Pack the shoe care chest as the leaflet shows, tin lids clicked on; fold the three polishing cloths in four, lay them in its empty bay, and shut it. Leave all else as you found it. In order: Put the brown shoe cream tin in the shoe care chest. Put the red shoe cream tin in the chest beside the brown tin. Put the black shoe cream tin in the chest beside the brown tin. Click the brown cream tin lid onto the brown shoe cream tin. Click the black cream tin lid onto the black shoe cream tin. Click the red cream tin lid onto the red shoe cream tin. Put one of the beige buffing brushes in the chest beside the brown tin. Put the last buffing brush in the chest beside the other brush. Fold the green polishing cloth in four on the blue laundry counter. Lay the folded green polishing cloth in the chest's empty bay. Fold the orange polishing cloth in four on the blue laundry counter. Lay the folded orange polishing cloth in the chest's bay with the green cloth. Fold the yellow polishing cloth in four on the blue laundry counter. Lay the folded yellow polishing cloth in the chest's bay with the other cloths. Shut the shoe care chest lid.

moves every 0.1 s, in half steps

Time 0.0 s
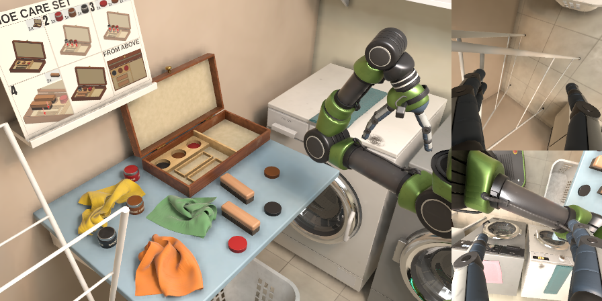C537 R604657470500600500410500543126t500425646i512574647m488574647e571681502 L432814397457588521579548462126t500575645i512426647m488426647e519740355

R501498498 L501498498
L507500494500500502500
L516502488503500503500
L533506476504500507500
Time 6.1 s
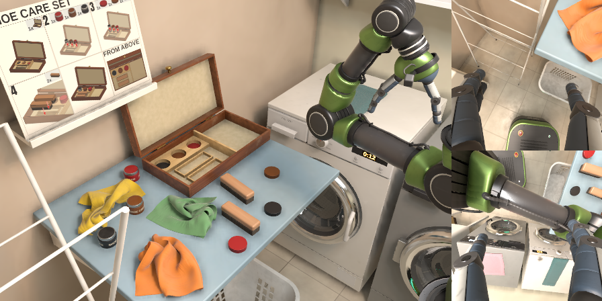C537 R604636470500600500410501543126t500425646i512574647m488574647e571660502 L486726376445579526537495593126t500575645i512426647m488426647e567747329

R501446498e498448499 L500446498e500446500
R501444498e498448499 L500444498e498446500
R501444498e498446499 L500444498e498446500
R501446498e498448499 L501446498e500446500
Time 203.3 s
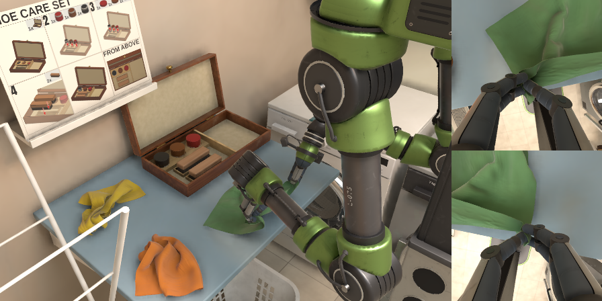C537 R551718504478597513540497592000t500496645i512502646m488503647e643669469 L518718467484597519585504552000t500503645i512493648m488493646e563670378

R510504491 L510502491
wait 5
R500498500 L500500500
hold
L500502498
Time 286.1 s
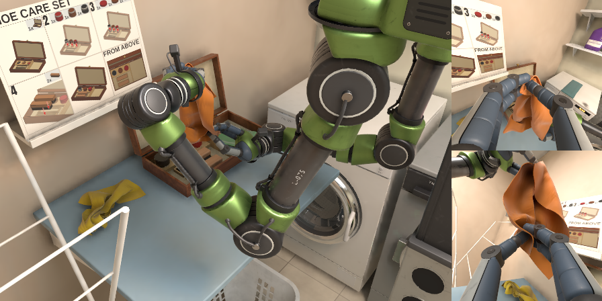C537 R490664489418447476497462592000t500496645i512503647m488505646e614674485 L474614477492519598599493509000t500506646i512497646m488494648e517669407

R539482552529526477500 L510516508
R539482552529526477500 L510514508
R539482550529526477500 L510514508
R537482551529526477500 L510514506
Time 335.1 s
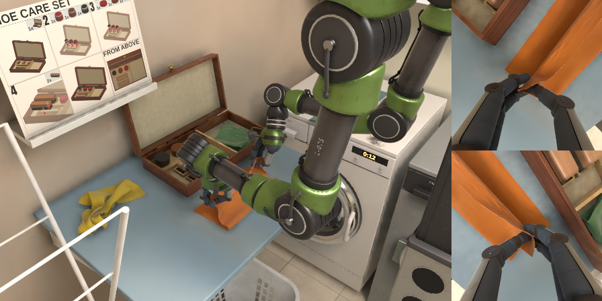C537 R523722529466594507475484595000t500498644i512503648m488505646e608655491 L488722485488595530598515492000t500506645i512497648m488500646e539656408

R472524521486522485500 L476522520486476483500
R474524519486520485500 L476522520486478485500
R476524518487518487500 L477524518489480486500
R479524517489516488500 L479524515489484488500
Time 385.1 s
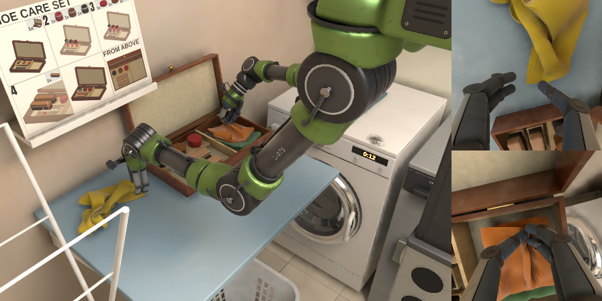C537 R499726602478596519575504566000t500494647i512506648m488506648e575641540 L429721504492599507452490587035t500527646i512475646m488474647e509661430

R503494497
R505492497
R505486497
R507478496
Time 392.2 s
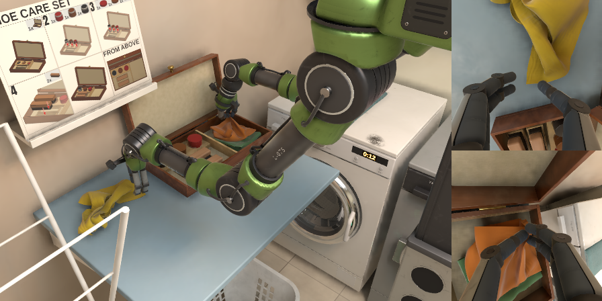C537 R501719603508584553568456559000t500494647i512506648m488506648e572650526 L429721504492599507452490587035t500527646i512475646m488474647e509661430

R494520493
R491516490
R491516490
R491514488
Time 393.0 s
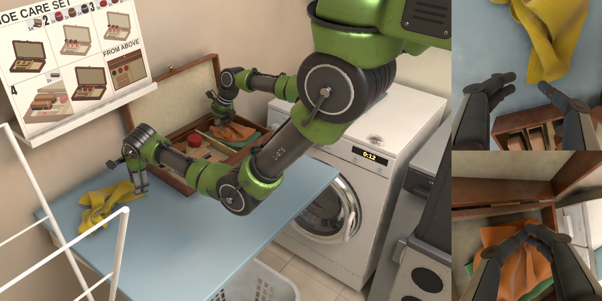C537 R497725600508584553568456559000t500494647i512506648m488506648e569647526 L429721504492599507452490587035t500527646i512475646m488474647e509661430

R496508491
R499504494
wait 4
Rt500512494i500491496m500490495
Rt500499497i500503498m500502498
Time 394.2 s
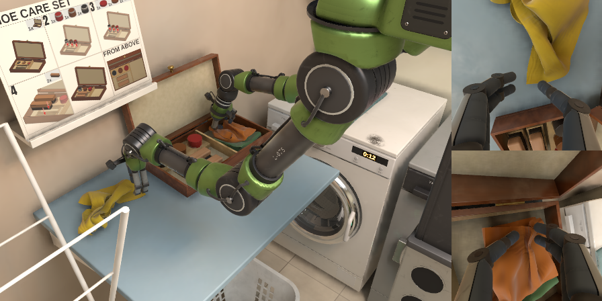C537 R497726600508584553568456559028t500477645i512522646m488522647e568646526 L429721504492599507452490587035t500527646i512475646m488474647e509661430

Ri500504500
hold
R503496497
R504494499
hold
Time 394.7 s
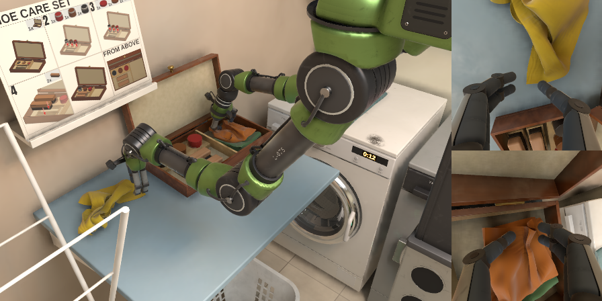C537 R497726600508584553568456559035t500473645i512526646m488526647e568647526 L429721504492599507452490587035t500527646i512475646m488474647e509661430

hold
R504494499
hold
R504492499
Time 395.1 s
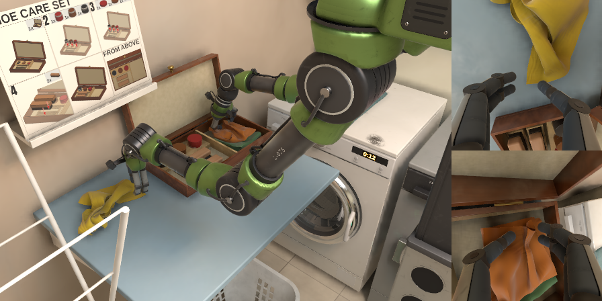C537 R497725600508584553568456559035t500473645i512526646m488526647e568647526 L429721504492599507452490587035t500527646i512475646m488474647e509661430

R504488499
R506478499
R507468496
R507458494499500502500
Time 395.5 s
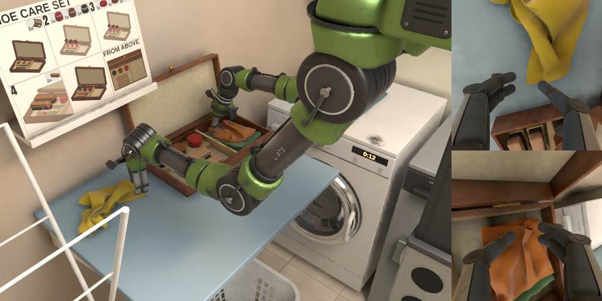C537 R497723600508584553568456559035t500473645i512526646m488526647e569648525 L429721504492599507452490587035t500527646i512475646m488474647e509661430

R510454491
R513454485494498510500
R520456473490494517500
R524458463485490524500
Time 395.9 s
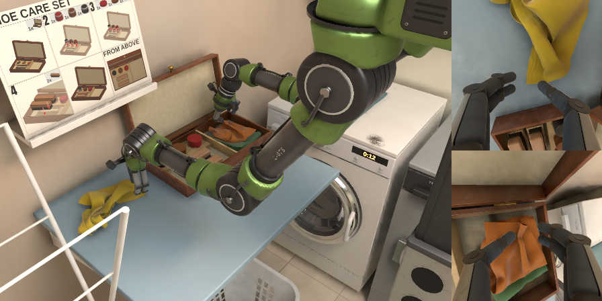C537 R499715598503586551569461561035t500473645i512526646m488526647e574653523 L429721504492599507452490587035t500527646i512475646m488474647e509661430

R529458456482488529500
R530460454479486534500
R532460451478486536500
R534460451478484536500
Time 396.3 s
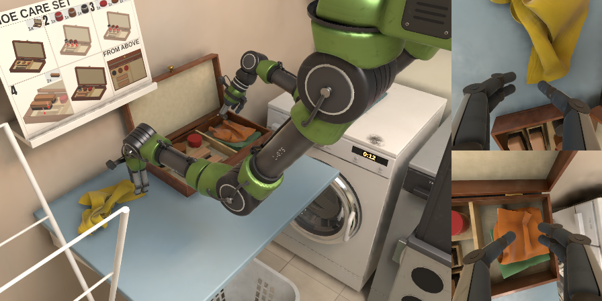C537 R503709590484590541570481569036t500473645i512526646m488526647e585661518 L429721504492599507452490587035t500527646i512475646m488474647e509661430

R533460449478484536500
R528464454481486531500
R522470464483490525500
R515480478490494517500
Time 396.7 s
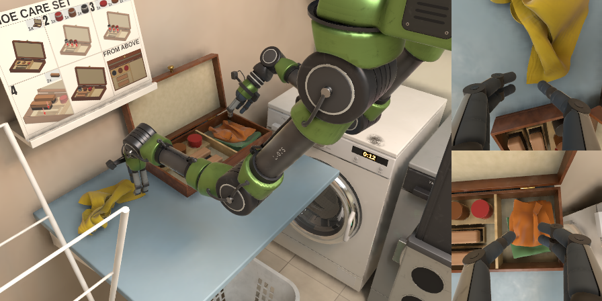C537 R507703582464589528565502576036t500473645i512526646m488526647e594665514 L429721504492599507452490587035t500527646i512475646m488474647e509661430

hold
R503496495
R501498498
hold
hold
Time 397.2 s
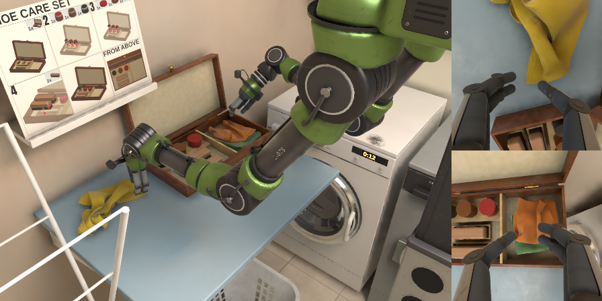C537 R508702581460588525564507576036t500473645i512526646m488526647e595666513 L429721504492599507452490587035t500527646i512475646m488474647e509661430

hold
hold
R501500498
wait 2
L497502507500498500500
L494504516500496498500
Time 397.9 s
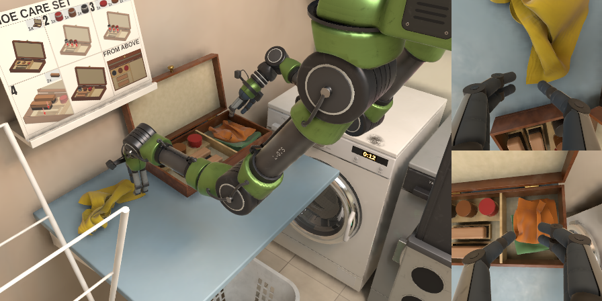C537 R508702581460588525564507576036t500473645i512526646m488526647e595666513 L429722505492599507451490587035t500527646i512475646m488474647e509661430

L485512530497492495500
L479518540496488493500
L480526538496488493500
L487530530
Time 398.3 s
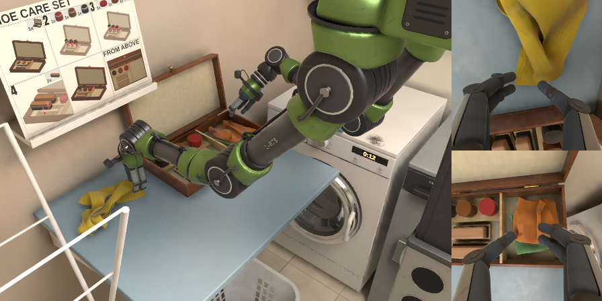C537 R508702581461588525564507576036t500473645i512526646m488526647e595666513 L425725511496600504446494584035t500527646i512475646m488474647e503655437

L494532516500494498500
R501498498 L499530504
L502522500500498500500
L503516497
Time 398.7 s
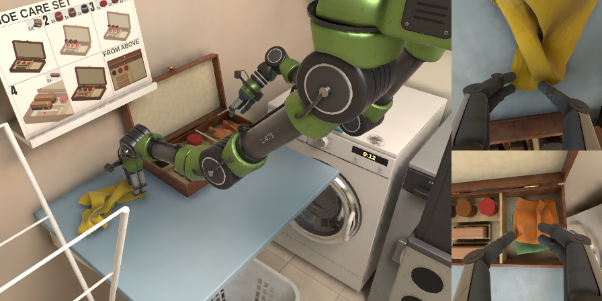C537 R508702581460588525564507576036t500473645i512526646m488526647e595666513 L425730512496600504444495583035t500527646i512475646m488474647e500651441

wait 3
L501498498
hold
hold
L501500498
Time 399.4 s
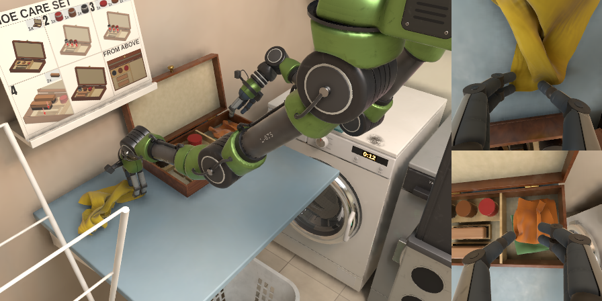C537 R508702581460588525564507576036t500473645i512526646m488526647e595666513 L425731512496600504444495583035t500527646i512475646m488474647e499651441

L501502498
L501504498
L501506498
L501506498
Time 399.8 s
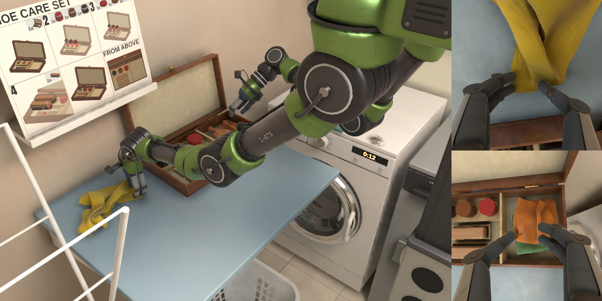C537 R508702581460588525564507576036t500473645i512526646m488526647e595666513 L425732512496600504444495583035t500527646i512475646m488474647e499650441

L501506498
L501506498
L503508497
L503508497
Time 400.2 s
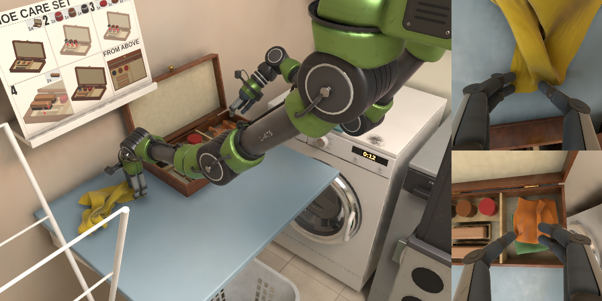C537 R508702581460588525564507576036t500473645i512526646m488526647e595666513 L424733512496600504444495583035t500527646i512475646m488474646e498649442

hold
Li500499501m500499501
hold
hold
L503506497t500495500i500504501m500504501
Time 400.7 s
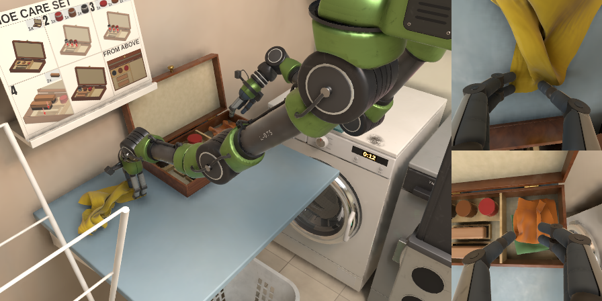C537 R508702581460588525564507576036t500473645i512526646m488526647e595666513 L424733512496600503444495583035t500527646i512474646m488474646e498649442

L503504497i500505500
Lt500495500
Lt500495500i500505500m500505500
Lt500495500i500505500m500505500
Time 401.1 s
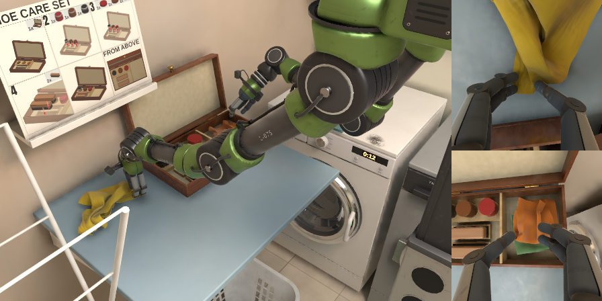C537 R508702581460588525564507576036t500473645i512526646m488526647e595666513 L424733512496600503444495583024t500520646i512480646m488479646e498649442

Lt500495500i500505500
Lt500495500i500505500m500504500
Lt500495500i500504501m500504501
Lt500495500i500504501
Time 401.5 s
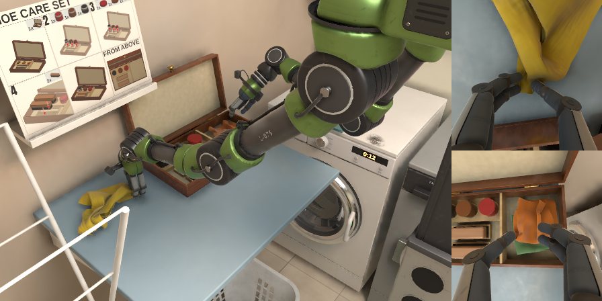C537 R508702581460588525564507576036t500473645i512526646m488526647e595666513 L424733512496600503444495583013t500515646i512485647m488484646e498649442

Lt500494500i500504501m500504501
Lt500494500i500506500m500505500
L503506497t500494500i500506500m500505500
Lt500494500i500506500m500505500
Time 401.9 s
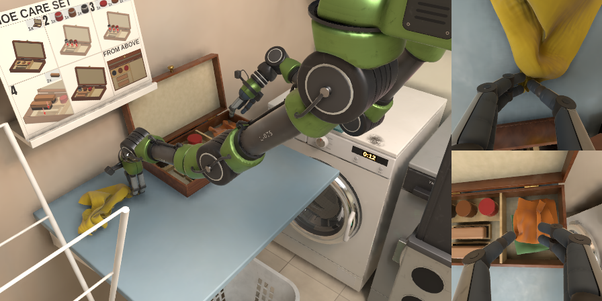C537 R508702581460588525564507576036t500473645i512526646m488526647e595666513 L424733512496600503444495583001t500509646i512491647m488490646e498649442

Lt500494500i500506500m500504501
Lt500493499i500506499m500505500
L503506497t500498499i500507500m500506500
Li500506499m500501499
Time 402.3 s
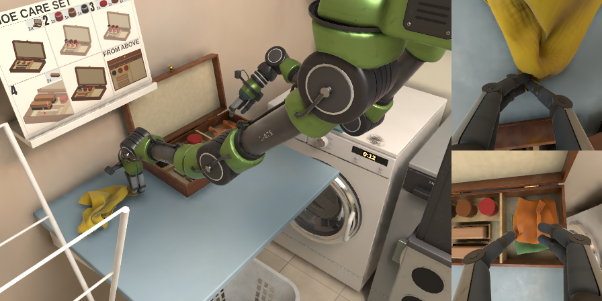C537 R508702581460588525564507576036t500473645i512526646m488526647e595666513 L424733513496600504444495583000t500507647i512495647m488491647e498649442

Lt500486493i500509496m500510496
Lt500474485i500516490m500518491
L503504497t500466478i500522486m500525487
Lt500469479
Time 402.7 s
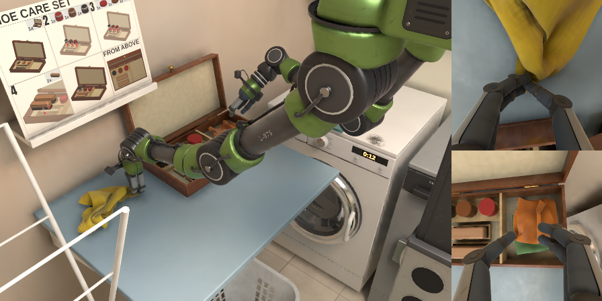C537 R508702581460588525564507576036t500473645i512526646m488526647e595666513 L424733513496600504444495583000t500503645i512498646m488492646e498649442

hold
L503504495
Lt500471480
L503506495
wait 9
L503504495
hold
hold
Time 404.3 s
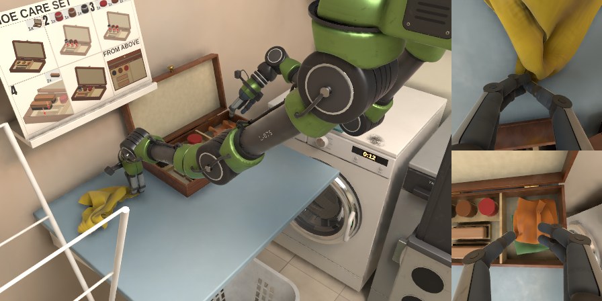C537 R508702581460588525564507576036t500473645i512526646m488526647e595666513 L424733513496600504444495583000t500503645i512498646m488492646e498649442

hold
L505502495
L505496495
L507490494
L507482494
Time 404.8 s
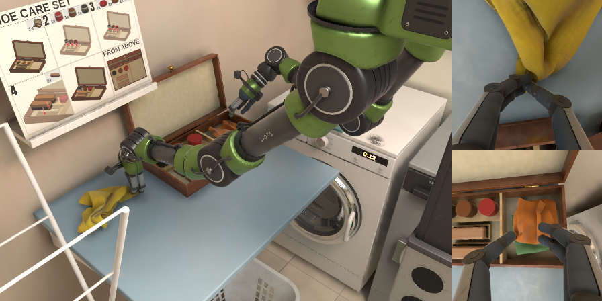C537 R508702581461588525564507576036t500473645i512526646m488526647e595666513 L425732512496600504444495583000t500502644i512500645m488492646e499650441

L509474494
L507468494
L508468492
L506470492
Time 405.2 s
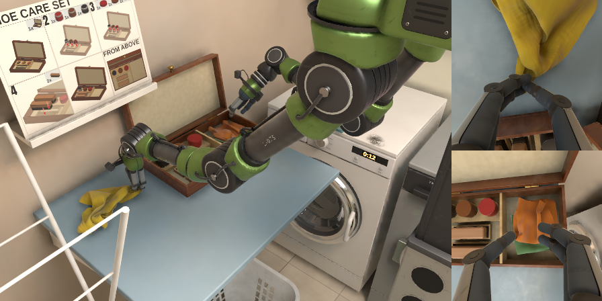C537 R508702581460588525564507576036t500473645i512526646m488526647e595666513 L426728511496600504444495583000t500501644i512500645m488492646e501653439

L505476495
L503482497
L503490497
hold
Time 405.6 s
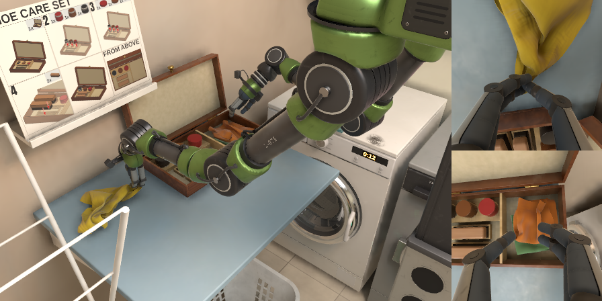C537 R508702581461588525564507576036t500473645i512526646m488526647e595666513 L426725511496600504444495583000t500501644i512500645m488492646e502654438

hold
hold
R505496495500498502500 L503492495500504502500
R508492490503496503500 L506484492501510504500
R514486480504492507500 L511472485504518507500
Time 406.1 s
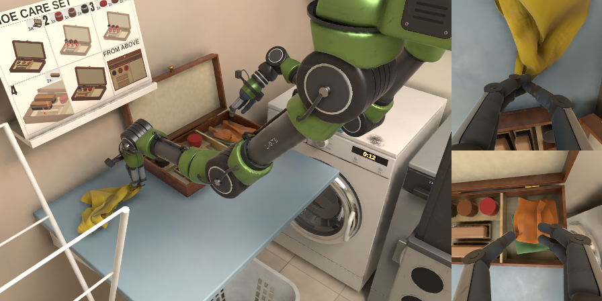C537 R508702580459588526563507577036t500473645i512526646m488526647e596666513 L426724511495600504447494585000t500501644i512500645m488492646e503655437

R520482471507488511500 L518462479505526511500
R526476463508484515500 L524452472505532513500
R529474458510482518500 L525444467506536515500
R531470456511482520500 L527440467508538517500
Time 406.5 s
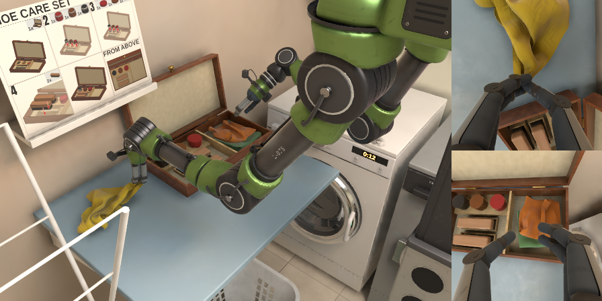C537 R512698576451584525557508582036t500473645i512526646m488526647e600669508 L429717507489599508461489591000t500501644i512500645m488492646e509661431

R531470456511482520500 L525442467508540517500
R529470456510482518500 L528442469507540519500
R529472456510480518500 L530442470507540519500
R529472456510480518500 L534442469505538521500
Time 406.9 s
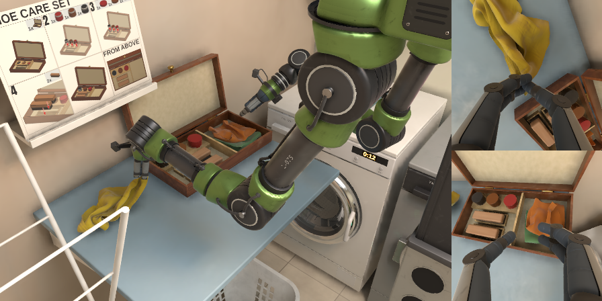C537 R517693568438575525545508589036t500473645i512526646m488526647e607672501 L434706502480597516488481597000t500501644i512500645m488492646e515666424

R531472456511480520500 L538442470506538523500
R528472454511482520500 L542442469504536526500
R528476452509482520500 L542442469504536526500
R525480451509482522500 L543442471504536526500
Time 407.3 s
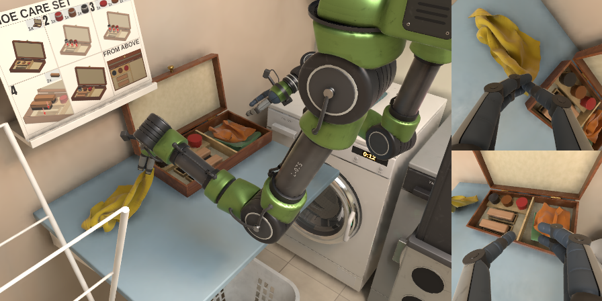C537 R521689561429567522536508593036t500473645i512526646m488526647e612673494 L440698498471593523508478597000t500501644i512500645m488492647e522669418

R520486448508482523500 L543442471506538525500
R518492446506482525500 L543442471506538525500t500474482
R515496443504482526500 L541444472506536525500
R515498443504480526500 L541446472504536526500
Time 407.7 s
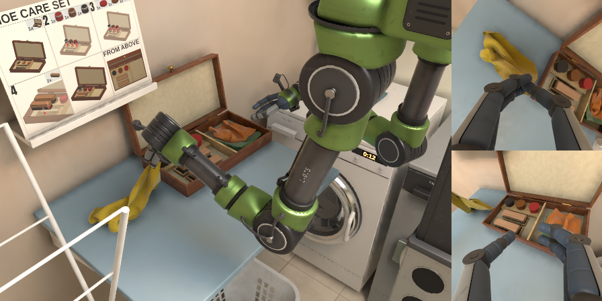C537 R524687551417554516524508597036t500473645i512526646m488526647e617674487 L447687493463586534535479591000t500501644i512500645m488492647e528672412

R513498441505480528500 L539446472504534524500
R513498443505480528500 L539444472504534526500
R513500443505482528500 L541444474506534525500
R513498443504482526500 L542442478505534528500
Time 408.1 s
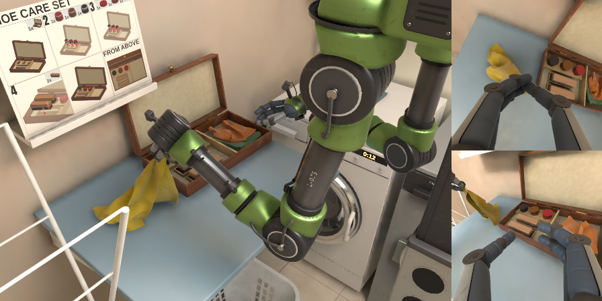C537 R526686541408540507511509599036t500473645i512526646m488526647e620674481 L454678489458579544555483582000t500500644i512500645m488491647e533673408

R515498441504482526500 L543440484505534530500
R513498441504482526500 L543436490504532532500
R513498441505482528500 L544434496504530534500
R513500441505480528500 L545434500504530536500
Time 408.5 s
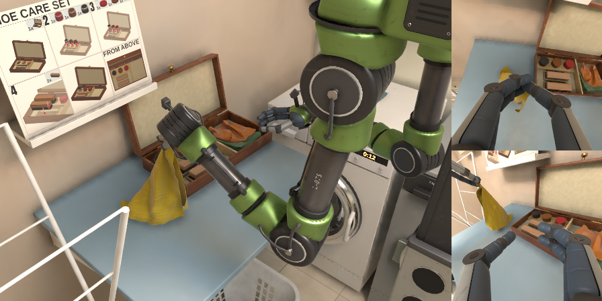C537 R528686532403525498500507600036t500473645i512526646m488526647e623673475 L460667487453570554571494570000t500500644i512500645m488491647e537673406

R513500443505480528500 L546432501504530536500
R513498443505480528500 L546432501506528535500
R511498444504482526500 L546432501506528535500
R512498446506484523500 L546436501506528534500
